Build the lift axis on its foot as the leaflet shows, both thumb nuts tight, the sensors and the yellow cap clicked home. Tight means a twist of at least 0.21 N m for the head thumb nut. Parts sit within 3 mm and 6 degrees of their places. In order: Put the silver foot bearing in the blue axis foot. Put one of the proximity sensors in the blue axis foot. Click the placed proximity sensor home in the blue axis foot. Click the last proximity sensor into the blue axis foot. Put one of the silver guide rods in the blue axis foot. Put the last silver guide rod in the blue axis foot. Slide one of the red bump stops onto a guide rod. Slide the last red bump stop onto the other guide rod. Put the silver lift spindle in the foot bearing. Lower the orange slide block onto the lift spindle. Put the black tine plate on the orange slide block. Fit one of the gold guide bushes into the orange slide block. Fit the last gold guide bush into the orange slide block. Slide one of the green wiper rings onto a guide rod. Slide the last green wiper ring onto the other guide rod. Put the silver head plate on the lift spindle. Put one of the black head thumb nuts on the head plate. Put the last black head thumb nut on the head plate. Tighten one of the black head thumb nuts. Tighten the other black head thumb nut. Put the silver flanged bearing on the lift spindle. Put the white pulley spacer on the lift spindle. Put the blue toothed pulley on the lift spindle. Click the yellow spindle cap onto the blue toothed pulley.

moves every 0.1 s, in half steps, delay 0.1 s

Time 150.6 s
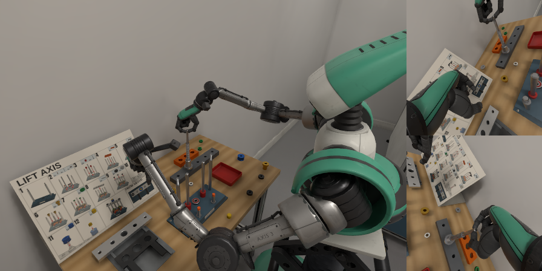C530 R483625469500600500400500503000t517536606i519555608m507544564r491541558l479540552e582610493 L454632404500600499531499405019t515477624i515430625m506457574r490460566l478461560e511624330

R502446499
R503442497t503513492m500501499r500502499l500501499
R501450493
R499468487
R499486483
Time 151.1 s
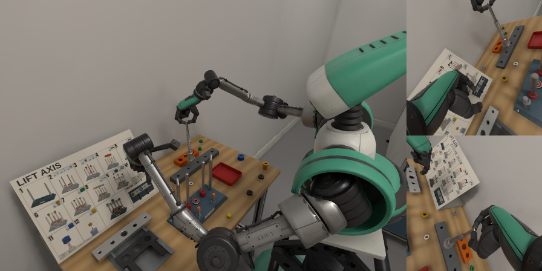C530 R483613468500600500400500503000t517536606i519555608m506545563r490543556l478541551e579604493 L454632404500600499531499405019t515477624i515430625m506457574r490460566l478461560e511624330

R499494477
R499496468 L502498499
R501496456
R502496447
R504496438
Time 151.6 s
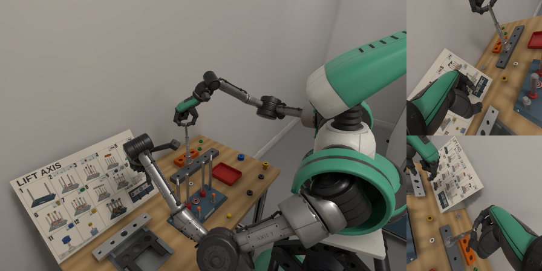C530 R483613459500600500400500503000t517536606i519555608m506545563r490543556l478541551e576604490 L454632404500600499531499405019t515477624i515430625m506457574r490460566l478461560e511624330

R507496430
R510496422
R513496418
R518496419
R523496421e480496478
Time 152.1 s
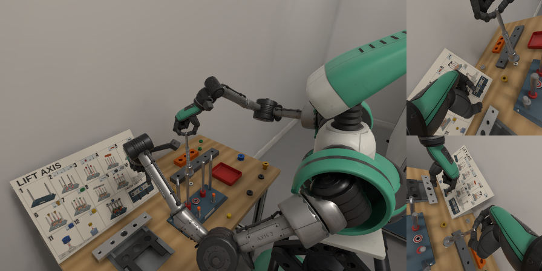C530 R485613439500600500400500503000t517536606i519555608m506545563r490543556l478541551e571604484 L454632404500600499531499405019t515477624i515430625m506457574r490460566l478461560e511624330

R525496425e482494477
R525498431e483492479
R525496440e488482488
R523500451e491480493
R519500462e493486494
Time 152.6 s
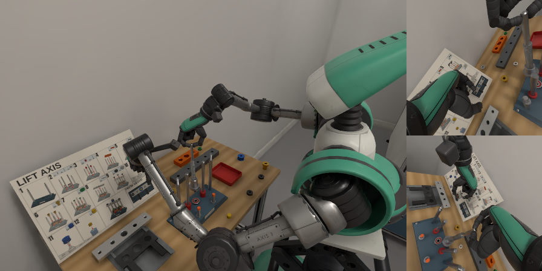C530 R491613421500600500400500503000t518536606i519555608m506545563r490543556l478541551e566603479 L454632404500600499531499405019t515477624i515430625m506457574r490460566l478461560e511625330

R515504470e496490495
R510504478e497490499
R509506485e498488501
R507506491e502492504
R503502497
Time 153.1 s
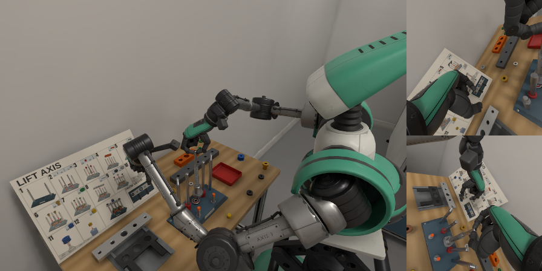C530 R495616415501600500400501503000t518536606i519555608m506545563r490543556l478541551e565600478 L454632404500600499531499405019t515477624i515430625m506457574r490460566l478461560e511625330

hold
R502498499
hold
hold
hold
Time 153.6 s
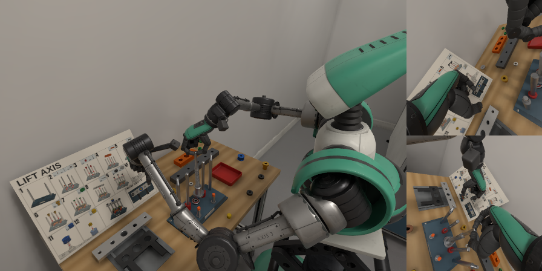C530 R495616414501600500400501503000t518536606i519555608m506545563r490543556l478541551e565599479 L454632404500600499531499405019t515477624i515430625m506457574r490460566l478461560e511624330

hold
hold
hold
hold
Rt503513493i503486490l500501500
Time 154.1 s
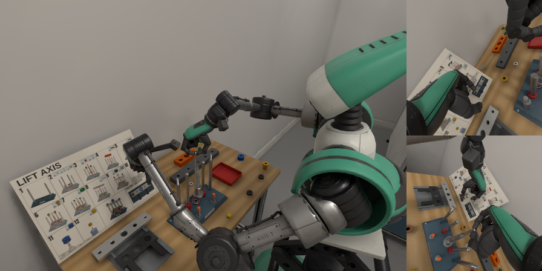C530 R495616414501600500400501503000t518536606i519555608m506545563r490543556l478541551e565599479 L454632404500600499531499405019t515477624i515430625m506457574r490460566l478461560e511624330

hold
hold
hold
R500496500
R497498499
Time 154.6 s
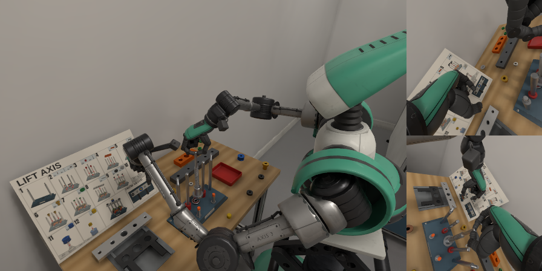C530 R495616414501600500400501503000t519535607i519555608m506545562r490543556l478542551e565599479 L454632404500600499531499405019t515477624i515430625m506457574r490460566l478461560e511624330

R495498498
R493498499
R494498500
R496498500
R496498500
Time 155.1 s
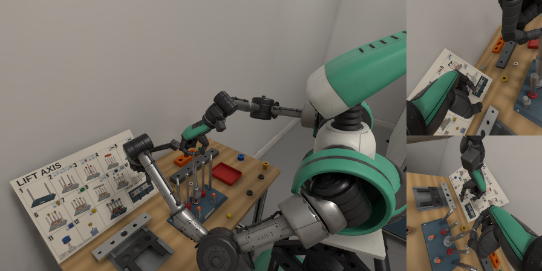C530 R493617414501600500400501503000t519535607i519555608m506545562r490543556l478542551e565599478 L454632404500600499531499405019t515477624i515430625m506457574r490460566l478461560e511624330

R497498499
R499498498
hold
hold
Rt500513493
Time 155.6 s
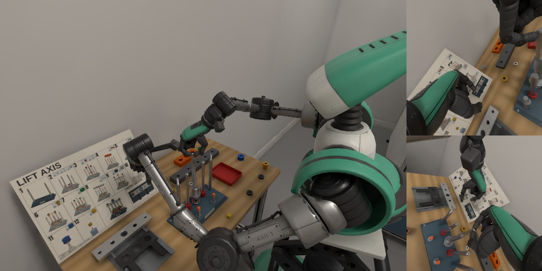C530 R492617414501600500400501503000t519535607i519555608m506545562r490543556l478542551e565599477 L454632404500600499531499405019t515477624i515430625m506457574r490460566l478461560e511624330

hold
hold
hold
hold
hold
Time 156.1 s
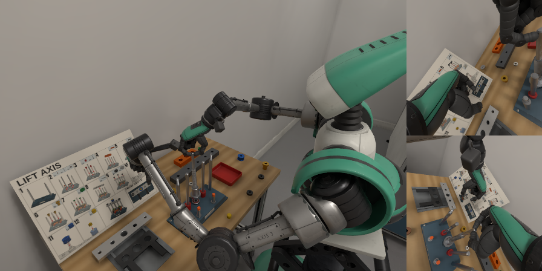C530 R492617414501600500400501503000t518536607i519555608m506545562r490543556l478542551e565599477 L454632404500600499531499405019t515477624i515430625m506457574r490460566l478461560e511624330

R502494499
hold
hold
hold
hold
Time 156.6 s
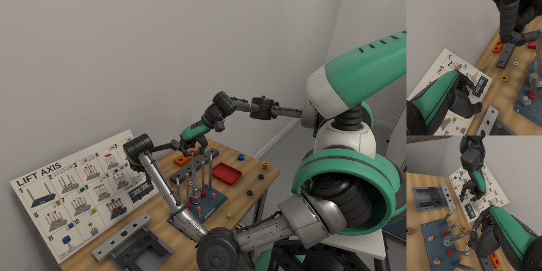C530 R492617414501600500400501503000t518536607i519555608m506545562r490543556l478542551e565599477 L454632404500600499531499405019t515477624i515430625m506457574r490460566l478461560e511624330

R501500502
hold
R502500504
R502500504
R501500502
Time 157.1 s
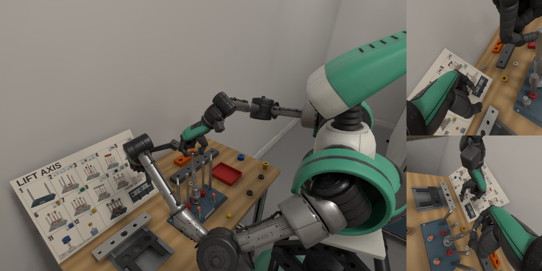C530 R492618415501600500400501503000t518536607i519555608m506545562r490543556l478542551e565599478 L454632404500600499531499405019t515477624i515430625m506457574r490460566l478461560e511624330

R501502502
R503504501
R502506499
R500504500
hold
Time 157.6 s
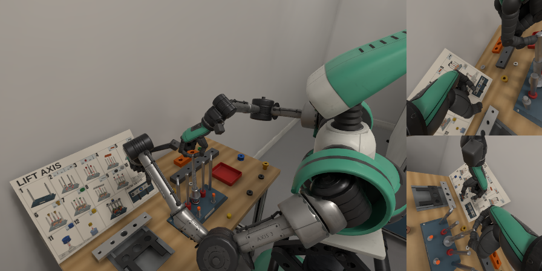C530 R492619415501600500400501503000t518536607i519555608m506545562r490543556l478542551e565601478 L454632404500600499531499405019t515477624i515430625m506457574r490460566l478461560e511624330

hold
hold
R510498498
R516502497
R513508499
R508510499
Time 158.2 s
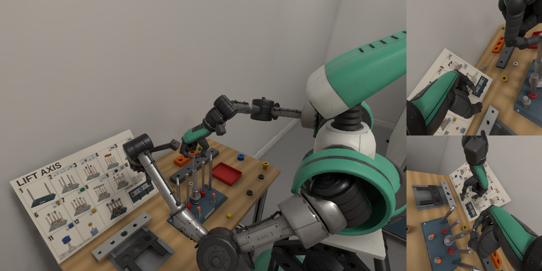C530 R494620415500600500400500503000t518536607i519555608m506545562r490543556l478542551e566601479 L454632404500600499531499405019t515477624i515430625m506457574r490460566l478461560e511624330

R504506498
R502500499
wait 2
Rt501506497i502492495
R502494499t500500499i500499500
R502484499t500499500i500501500
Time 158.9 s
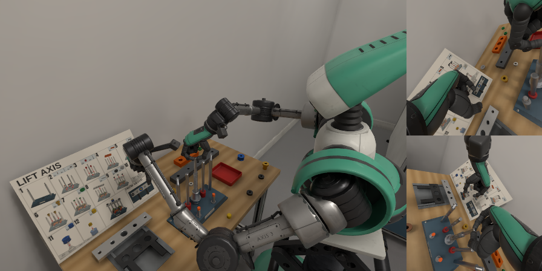C530 R494622415500600500400500503000t518535607i519555608m506545562r490543556l478542551e567603479 L454632404500600499531499405019t515477624i515430625m506457574r490460566l478461560e511624330

R502474499t500499500i499502500
R502466499t500498500i500502499
R500464500t500495500i499507499m500499504r500499502l500499501
R500476500t500490500i499512499m500499506r500498506l501498505
R500490500i499511500m500500506r500499504l500499503
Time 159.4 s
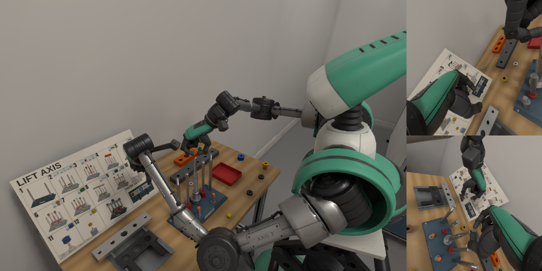C530 R495616414501600500400500503005t517532607i518559608m506545563r490543556l478542551e565599478 L454631404500600499531499405019t515477624i515430625m506457574r490460566l478461560e511624330

Rt499496500m500500506r500497504l501499505
Rm500499505r500498504l501499504
Rm500499504r500500502l500500501
Rt501498504i499504506m499500506
Rt501489513i500515515m499501521r500502500
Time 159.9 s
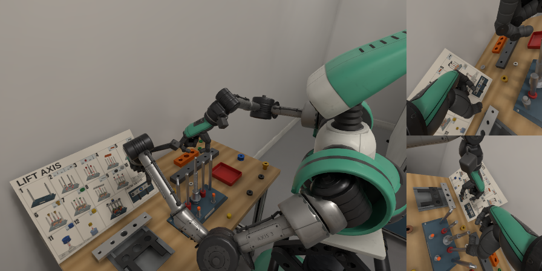C530 R495614414501600500400501503017t517524607i517569608m506543573r490540563l479540558e565599478 L454632404500600499531499405019t515477624i515430625m506457574r490460566l478461560e511624330

Rt502476516i503527516m498522542r500500502l500500501
Rt500469511i506528509m500555545l501499502
Rt498476503i506519501m501554528l501499503
Rt497488500m502537509r500500502
Rt498495499i502503499m501517500
